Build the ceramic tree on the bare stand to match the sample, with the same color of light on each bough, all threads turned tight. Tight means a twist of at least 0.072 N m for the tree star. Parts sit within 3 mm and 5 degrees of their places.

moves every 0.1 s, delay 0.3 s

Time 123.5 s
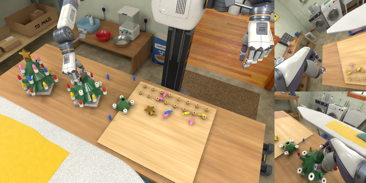C548 R435675427541591494486500401035t515512624i516580626m506544570r490540561l478539555e423610533 L596615388500600500508500600011t515471624i515434625m506456574r490460566l479461560e670603435

R490471502r500500502l501500501
R495483501r500500502
Rr500500502
Rl500499501
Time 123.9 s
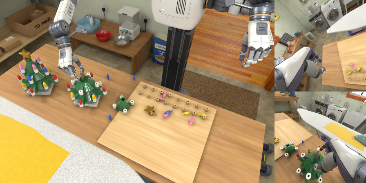C548 R432666427541591494486500401034t515513625i515580626m506544574r490540564l478540558e423608534 L596615388500600500508500600011t515471624i515434625m506456574r490460566l479461560e670603435

hold
R500499500t500506500i500494500
R500489500500501501500t500512500i500488500
R502479499501502503500t500512500i500488500e500486500
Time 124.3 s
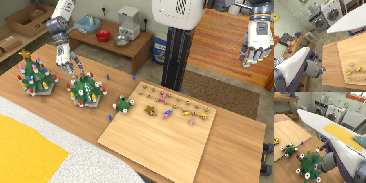C548 R431663427541591494486500401034t515513625i515580626m506544574r490540566l479539559e422607535 L596615388500600500508500600011t515471624i515434625m506456574r490460566l479461560e670603435

R509472492504506507500t500502499i500496499e502474495
R518475485506510510500t501511498i502487497m500500498r500500498l501500499
R528488474507513514500t500502499i500496499m500500501r500501500l501500500
R533506468508514515500t501512498i501487497m500500498r500500498l500500499
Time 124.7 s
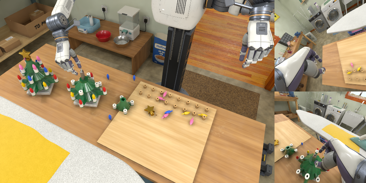C548 R431658427538592494484500401018t515524625i515569626m506543574r490540566l478539559e422605535 L595615388500600500508500600011t515471624i515434625m506456574r490460566l479461560e670603435

R537522464508514515500t500498501i499504501m500500501r500500501l500500501
R536530464508514514500t500506499i500495499m500500499r500500499l500500499
R536536465508515515500t499495501i499507502m500500502r500500501l500500501e531494432
R535539466508515515500m500500501e538501430
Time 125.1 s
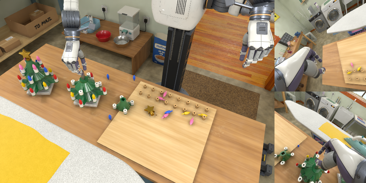C548 R441656418521598499468505406006t516531623i516559623m506543573r490540565l479539559e425594525 L596615388500600500508500600011t515471624i515434625m506456574r490460566l479461560e670603435

R534541467507515515500e544508432
R533544468507515515500t500498501e551519433
R530545469507514515500i500501500
R528545471508514515500e558544446
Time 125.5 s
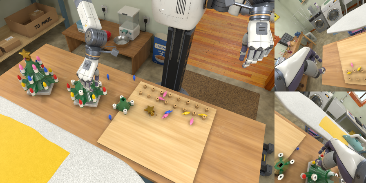C548 R454670405502600507449507414012t515528624i515565625m506543574r490540566l478539560e436591500 L596615388500600500508500600011t515471624i515434625m506456574r490460566l479461560e670603435

R524544476507513514500e556552458
R520541483507512513500e554553469
R511533491504509509500e541540480
R506524497502505505500e526524489
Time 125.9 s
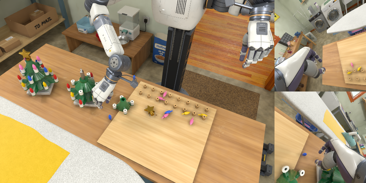C548 R465686393485597518433504426014t515526625i515566625m506543574r490540566l478539560e456601476 L596615388500600500508500600011t515471624i515434625m506456574r490460566l479461560e670603435

R500513500
hold
R499501500500500500500
hold
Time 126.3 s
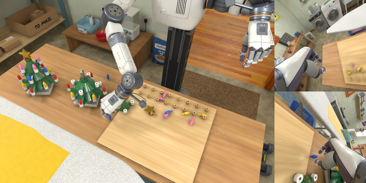C548 R469698390477594525426500433014t515526625i515566625m506543574r490540566l478539560e473617467 L596616388500600500508500600011t515471624i515434625m506456574r490460566l479461560e670603435

hold
hold
R500504500
R501509500e502510501
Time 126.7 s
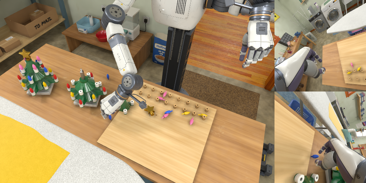C548 R468699390477594525426500433014t515526625i515566625m506543574r490540566l478539560e474618467 L596615388500600500508500600011t515471624i515434625m506456574r490460566l479461560e670603435

R501513500e503515501
R501513500e503516501
R500508500
hold
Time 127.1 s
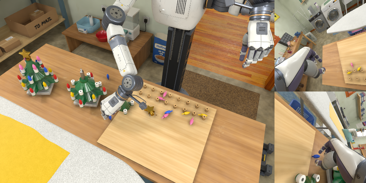C548 R469701390477594525426500433014t515526625i515566625m506543574r490540566l478539560e474619467 L596615388500600500508500600011t515471624i515434625m506456574r490460566l479461560e670603435

hold
hold
Rt500506500i500496500
hold
Rt500506500i500496500
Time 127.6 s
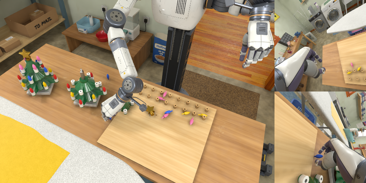C548 R469703390477594525426500433014t515526625i515566625m506543574r490540566l478539560e475623467 L596615388500600500508500600011t515471624i515434625m506456574r490460566l479461560e670603435

Rt500502500i500499500
Rt501510497i501490497m500500499r500500499l501500499
Rt500501500i500497500m499500500r499500500l501500500
Rt500509497i501492498m500500499r500500499l500500499
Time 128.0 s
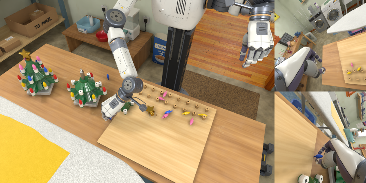C548 R469703390477594525426500433006t515533625i515562625m506543574r490540566l478539560e475623467 L596615388500600500508500600011t515471624i515434625m506456574r490460566l479461560e670603435

Rt502517494i503484494m500500497r500500497l500500498
R500499500t502521492i503481492
R500490500t502517494i503484494m500500497r500500497l501501497
R498478501m500500497r500500497
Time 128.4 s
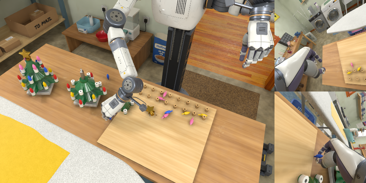C548 R469703390477594525426500433002t515535624i516560625m506543573r490540565l479539559e475623467 L596615388500600500508500600011t515471624i515434625m506456574r490460566l479461560e670603435

R489466506500502500500t502516495i503486495m500500497l501501498
R479459513501504500500t502515495i502487495m500500497r500500497l500500498
R469458518500506500500t502514495m500500497l500500498e467468514
R463459521500506500500t502512496i501488496m500500497r500501497l500500498
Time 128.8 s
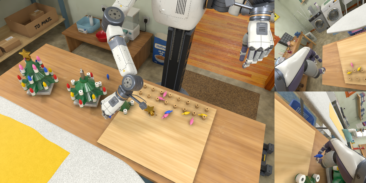C548 R468698390477594525426500433001t515535624i517559625m506544569r490540561l479540556e473621468 L596615388500600500508500600011t515471624i515434625m506456574r490460566l479461560e670603435

R460463523500505500500t502511496i501489496m500500497l500501498
R459464524501505500500m500500497r500501498l500501498
R458467525501505500500t501510497i501490497m500501498r500501498e469478526
R458470525500506500500t501512496i501489496l500501499e472477527
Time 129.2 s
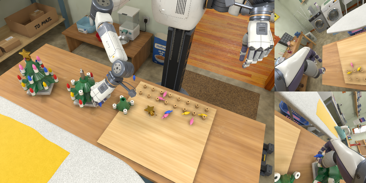C548 R456683397479594526421499439002t515536624i516560625m506544566r490541558l479540553e461609473 L596615388500600500508500600011t515471624i515434625m506456574r490460566l479461560e670603435

R461479523500505500500t502514496i502487496m500501499r499501499
R467489519500505499500t502513496r499502499
R480503512
R491510504t501511496i501489496
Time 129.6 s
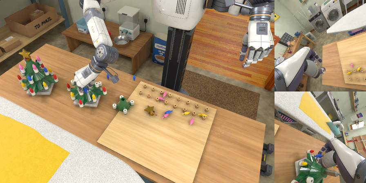C548 R440670407481594528417499444002t515535624i516560625m507545563r490542556l478541551e448600483 L596615388500600500508500600011t515471624i515434625m506456574r490460566l479461560e670603435

R500511500t501509497i501491497
Rt501507498i501492497
R501501500500500501500i501493498
hold
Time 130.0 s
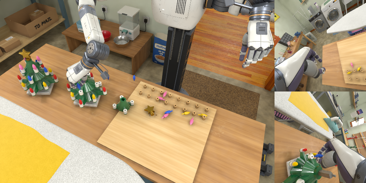C548 R433671411482594529415500447002t515535624i516560625m507545563r490543556l478542551e443600488 L595615388500600500508500600011t515471624i515434625m506456574r490460566l479461560e670603435

Rt501509497i501491497
R500501500
R501504500499500501500
R502507501499500502500t501511497i501490497
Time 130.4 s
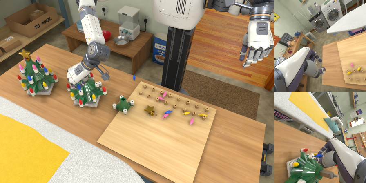C548 R434672411482594529415499447003t515535624i516560625m507545563r490543556l478542551e444600488 L596615388500600500508500600011t515471624i515434625m506456574r490460566l479461560e670603435

R501510501t502512496i502488496
R501511501t502513496
R501511500t501512496
R501508500t501511497
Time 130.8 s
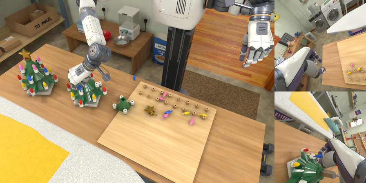C548 R434673411480594528415498447003t515535624i516560625m507545563r490543556l478542551e444601488 L596615388500600500508500600011t515471624i515434625m506456574r490460566l479461560e670603435

Ri502489496
R500501500t501510497
Ri501490497
Rt501510497i501491497
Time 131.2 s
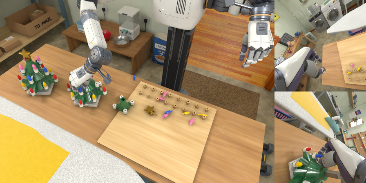C548 R434677411480594528415498447002t515535624i516560625m507545563r490543556l478542551e444603487 L596615388500600500508500600011t515471624i515434625m506456574r490460566l479461560e670603435

Rt501507498i501493498
Rt500502499i500497499
Rt500499500i500501500
Rt500497500i500503500
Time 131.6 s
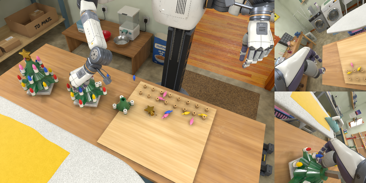C548 R434677411480594528415497447003t515535624i516560625m507545563r490543556l478542551e444603487 L596615388500600500508500600011t515471624i515434625m506456574r490460566l479461560e670603435

Rt500495500i500505500
Rt500493500i500506500m500499505r500498504l501498502
Rt500495500i500503500m500499504l501498503
Rm500499508r500498507l501498506
R500499499r500500504
R502490497i499500500m500501504r500500502
